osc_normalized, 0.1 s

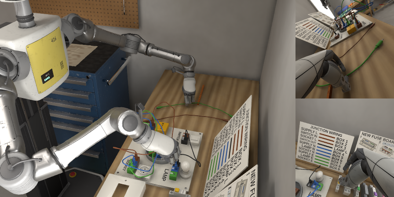R 702 -184 230, 2 36 -93, 100 -5 0, 14, tips 15 29 134, 16 72 136, 7 47 80, -11 43 71. L 611 465 -1, 0 0 -100, -35 94 0, 7, tips 17 -34 122, 19 -67 124, 6 -47 80, -11 -43 72. Base. Camera 912 -895 966, -30 77 -56, 94 35 -3

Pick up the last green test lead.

[0.000, 0.000, 0.000, 0.000, 0.000, 0.000, 0.73, 0.000, 0.000, 0.000, 0.000, 0.000, 0.000, 0.000, 0.000, 0.000, 0.000, 0.000, 0.000, -0.001, 0.000, -0.012, 0.000, 0.000, 0.000, 0.88, 0.000, 0.000, 0.000, 0.000, 0.000, 0.000, 0.000, 0.000, 0.000, 0.000, 0.000, 0.000, 0.000, 0.000, 0.000]
